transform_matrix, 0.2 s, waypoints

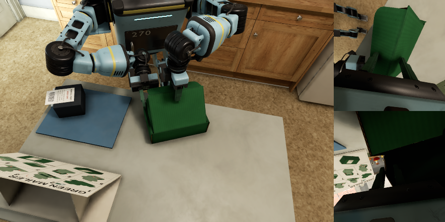R 528 -106 1012, 96 -5 -26, 6 100 4, 25. L 537 -5 1075, -1 0 -100, 100 1 -1, 60. Base. Camera 1065 -202 1714, -56 18 -81, 26 97 3
right matrix: -0.258 0.059 0.964 0.528 0.057 0.997 -0.046 -0.106 -0.964 0.043 -0.261 1.012; gripper: 0.025
left matrix: -0.009 1.000 -0.009 0.537 1.000 0.009 0.002 -0.005 0.003 -0.009 -1.000 1.075; gripper: 0.060
base: 0.000 0.000 0.000

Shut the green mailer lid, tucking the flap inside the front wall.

right matrix: -0.258 0.063 0.964 0.502 0.059 0.997 -0.049 -0.108 -0.964 0.045 -0.261 1.017; gripper: 0.029
left matrix: -0.009 1.000 -0.008 0.537 1.000 0.009 0.002 -0.005 0.002 -0.008 -1.000 1.074; gripper: 0.061
